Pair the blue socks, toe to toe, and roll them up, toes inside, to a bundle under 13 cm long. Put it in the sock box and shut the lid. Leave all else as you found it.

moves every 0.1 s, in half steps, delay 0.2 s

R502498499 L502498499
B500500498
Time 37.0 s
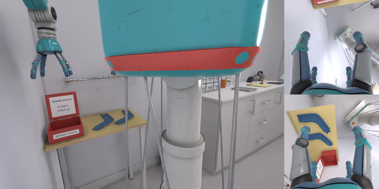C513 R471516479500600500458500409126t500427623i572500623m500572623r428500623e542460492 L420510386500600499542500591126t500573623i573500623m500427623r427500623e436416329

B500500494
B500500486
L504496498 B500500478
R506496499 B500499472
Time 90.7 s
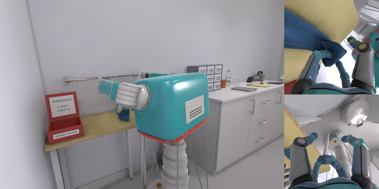C513 R510583549500600500574500432022t500447624i541500623m500483579r459500623e577541573 L469592501528570434595492531103t500558623i504500618m500442623r488500622e445536467

L500498496497500499500
hold
L502498499
L502500499
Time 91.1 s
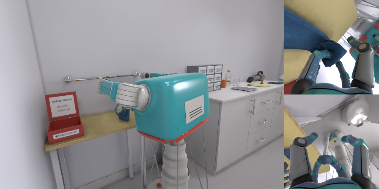C513 R510583549500600500574500432022t500447624i541500623m500483579r459500623e577541573 L469591499529567431595491531103t500558623i504500618m500442623r488500622e445536467

L499510503e509504507
L495522509501500502500e521504513
L492524517502500506500
L491522524506500508500
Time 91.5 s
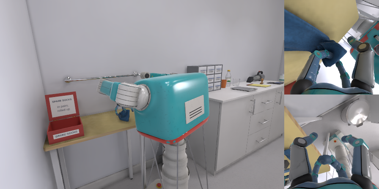C513 R510583549500600500574500432022t500447624i541500623m500483579r459500623e577541573 L469594500529567431595492531103t500558623i504500618m500442623r488500622e448537468

L488516529511498511500
L486508534516498513500
L486502534521500513500
L488500533523500514500
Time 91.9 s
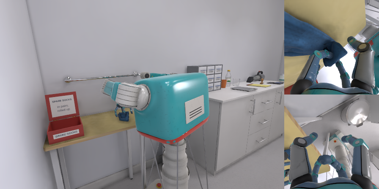C513 R510583549500600500574500432022t500447624i541500623m500483579r459500623e577541573 L465599508523575438595497532103t500558623i504500618m500442623r488500622e453539471

L491498530523500512500
L493498525520500511500
L497498512511500506500
L499496503
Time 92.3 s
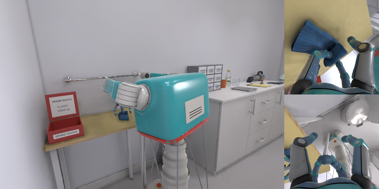C513 R510583549500600500574500432022t500447624i541500623m500483579r459500623e577541573 L463599514516585450595500531103t500558623i505500618m500442623r488500622e453535471

L500496500
hold
hold
Li506500504r497500500
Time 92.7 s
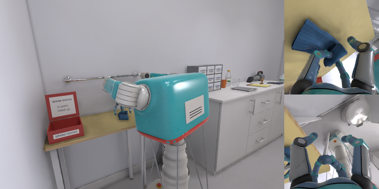C513 R510583549500600500574500432022t500447624i541500623m500483579r459500623e577541573 L463599515516586451595500531103t500558623i505500618m500442623r488500622e453535471

Li511500503r490500501
hold
Li510500501r489500501
Li511500502r490500501
Li512500502
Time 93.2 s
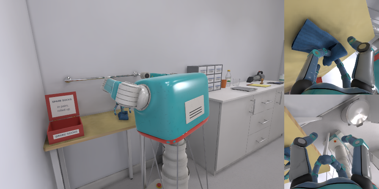C513 R510583549500600500574500432022t500447624i541500623m500483579r459500623e577541573 L463599515516586451595500531103t500558623i513500621m500442623r480500622e453535471

Li511500502
hold
hold
hold
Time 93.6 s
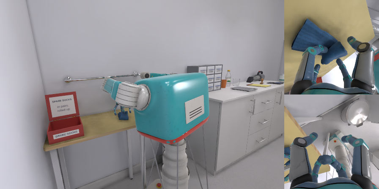C513 R510583549500600500574500432022t500447624i541500623m500483579r459500623e577541573 L463599515516586451595500531103t500558623i525500623m500442623r472500623e453535471

hold
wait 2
L501488502508500503500
L499476503515500504500
L499462503525500507500
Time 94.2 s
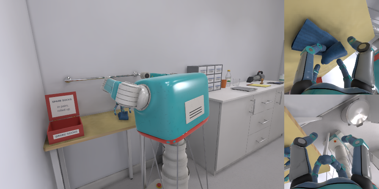C513 R510583549500600500574500432022t500447624i541500623m500483579r459500623e577541573 L463599515515587453595500531103t500558623i528500623m500442623r472500623e451533470

L502454499533500510500
L506454482538502512500
L511460465540504511500e445416432
L514470452534508509500
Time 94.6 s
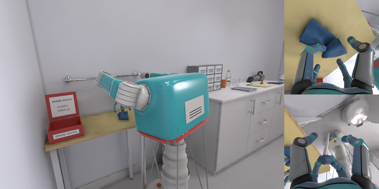C513 R510583549500600500574500432022t500447624i541500623m500483579r459500623e577541573 L463592515510595470595500531103t500558623i528500623m500442623r471500623e441519461

L515482444530514509500
L513492449524518505500
L510494463517514504500
L507496480508508503500
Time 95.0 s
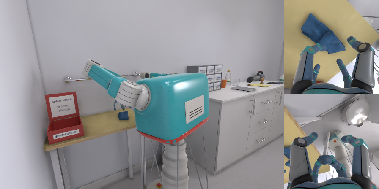C513 R510583549500600500574500432022t500447624i541500623m500483579r459500623e577541573 L465587505501600497598499522103t500558623i528500623m500442623r471500623e432506447

hold
L501498497
hold
hold
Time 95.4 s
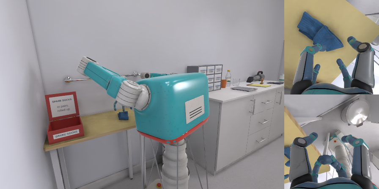C513 R510583549500600500574500432022t500447624i541500623m500483579r459500623e577541573 L466586502500600501598500518103t500558623i528500623m500442623r471500623e431505445

L501502497502502499500
L500510496506506499500
L499522492512512502500
L499532487516518502500
L501538487518520501500
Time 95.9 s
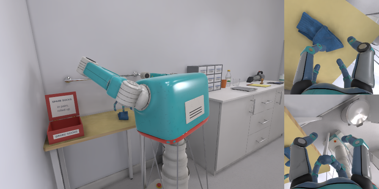C513 R510583549500600500574500432022t500447624i541500623m500483579r459500623e577541573 L466589502500600505599499513103t500558623i528500623m500442623r471500623e430506444

L502540488516520502500
L501536491512514502500
L500532496
L501526497
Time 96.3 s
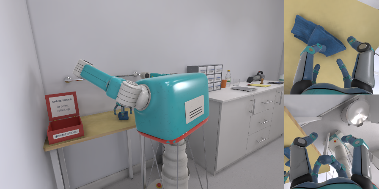C513 R510583549500600500574500432022t500447624i541500623m500483579r459500623e577541573 L466597500500599515600500500103t500558623i528500623m500442623r471500623e426510441

L502520499
L502514499
hold
hold
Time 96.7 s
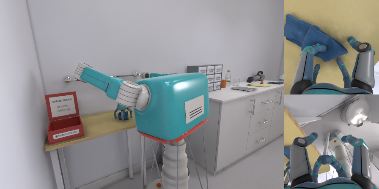C513 R510583549500600500574500432022t500447624i541500623m500483579r459500623e577541573 L466603499501599517600499499103t500558623i528500623m500442623r471500623e426513443

Li499500500
Li492500501r508500501
Li486500497r514500497
Li486500496r514500496
Li485500494r515500494
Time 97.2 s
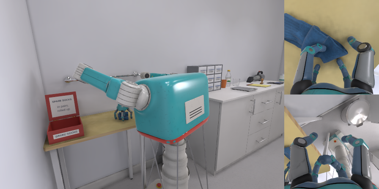C513 R510583549500600500574500432022t500447624i541500623m500483579r459500623e577541573 L466603499501599517600500499103t500558623i523500624m500442623r477500624e426513443

Li487500495r513500495
Li488500495r512500495
Li488500495r512500495
Li488500494r512500495
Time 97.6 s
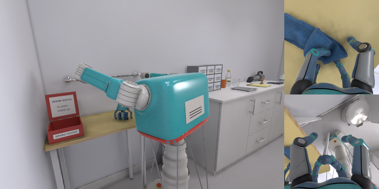C513 R510583549500600500574500432022t500447624i541500623m500483579r459500623e577541573 L466603499501599517600500499103t500558623i509500618m500442623r490500618e426513443

Li488500494r512500494
Li487500493r513500493
Lr513500492
hold
L501496497i486500492
L504496485e499488494
L506494469
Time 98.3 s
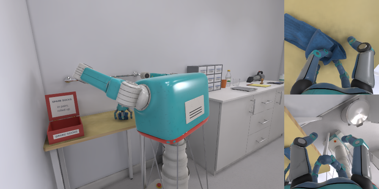C513 R510583549500600500574500432022t500447624i541500623m500483579r459500623e577541573 L466603499501599517600499499103t500558623i508500620m500442623r492500619e426513443

L512490451503502501500i486500491
L516488435
L518484429500500500500
L516478436496498502500
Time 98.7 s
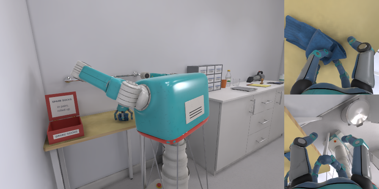C513 R510583549500600500574500432022t500447624i541500623m500483579r459500623e577541573 L469602487500598518600500499103t500558623i508500620m500442623r492500619e424510438

L507462471487496501500
L497444508476492499500
L492436536471488499500
L491440550471488497500r514500492
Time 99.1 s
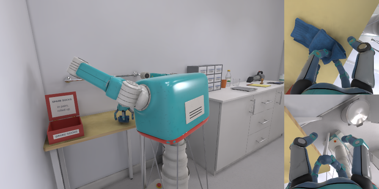C513 R510583549500600500574500432022t500447624i541500623m500483579r459500623e577541573 L469594483500600509600500502103t500558623i507500620m500442623r492500619e425504434

L488458559471486497500e532498549
L485478567471482497500
L484502570472480497500
L483524566473482494500
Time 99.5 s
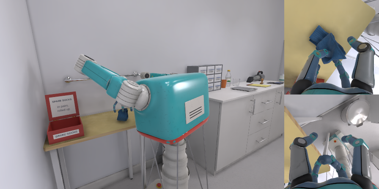C513 R510583549500600500574500432022t500447624i541500623m500483579r459500623e577541573 L466585495502599487599500513103t500558623i507500619m500442623r492500620e432504445

L485536552473486494500
L489540540474490496500
L493532525481494495500r515500491
L495520513488496497500
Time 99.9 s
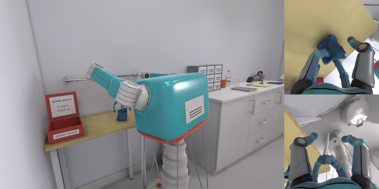C513 R510583549500600500574500432022t500447624i541500623m500483579r459500623e577541573 L463594507509593465597500525103t500558623i507500619m500442623r492500620e439517459

L498508505
hold
Lr515500490
hold
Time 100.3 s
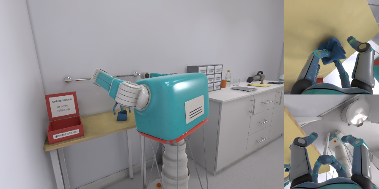C513 R510583549500600500574500432022t500447624i541500623m500483579r459500623e577541573 L463596508511592461597500526103t500558623i507500619m500442623r492500620e442522462

hold
hold
L496498510503500501500
L490502522506500504500
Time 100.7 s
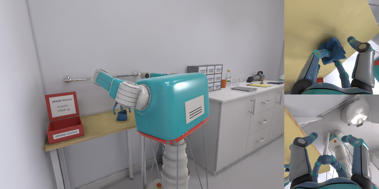C513 R510583549500600500574500432022t500447624i541500623m500483579r459500623e577541573 L463596508511592462597500526103t500558623i507500619m500442623r492500620e442522462

L489504526508500503500
L492506521510500502500
L497502512
hold
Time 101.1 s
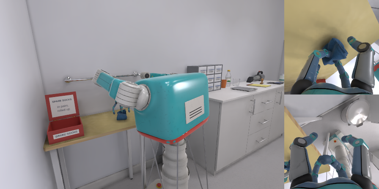C513 R510583549500600500574500432022t500447624i541500623m500483579r459500623e577541573 L460597514509594467597500526103t500558623i507500619m500442623r492500620e443523464

hold
L501498497
Li504500503r497500502
Li511500502r490500501
hold
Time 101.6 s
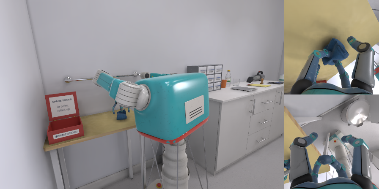C513 R510583549500600500574500432022t500447624i541500623m500483579r459500623e577541573 L460597514508594467597500526103t500558623i508500620m500442623r492500621e443523464

Li510500501r491500501
Li512500502r488500502
Li511500502r488500502
Li509500501r491500501
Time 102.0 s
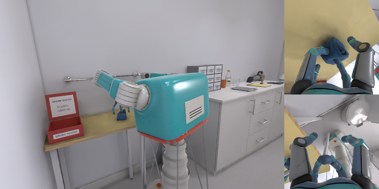C513 R510583549500600500574500432022t500447624i541500623m500483579r459500623e577541573 L460597514508594467597500526103t500558623i521500622m500442623r479500622e443523464

hold
hold
hold
L501484502504500500500
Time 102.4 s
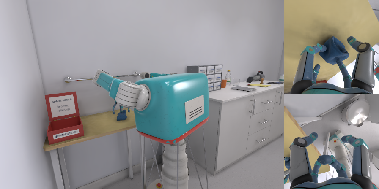C513 R510583549500600500574500432022t500447624i541500623m500483579r459500623e577541573 L460597514508594467597500526103t500558623i528500623m500442623r472500623e443523464

L499468503510500502500
L499454498518500506500
L502446490525500507500
L504450479532500508500e468430446
L506460469533500510500
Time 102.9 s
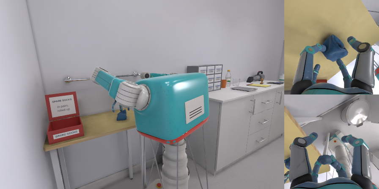C513 R510583549500600500574500432022t500447624i541500623m500483579r459500623e577541573 L460590515506597477597500526103t500558623i528500623m500442623r472500623e439515458

L507472471525500507500
L506482478517500504500
L503490488509500501500
hold
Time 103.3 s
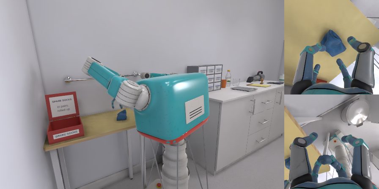C513 R510583549500600500574500432022t500447624i541500623m500483579r459500623e577541573 L461583509500600498597500526103t500558623i528500623m500442623r472500623e434503447

hold
hold
Lt500507501i515500501m500494501r486500501
Li518500502r482500502
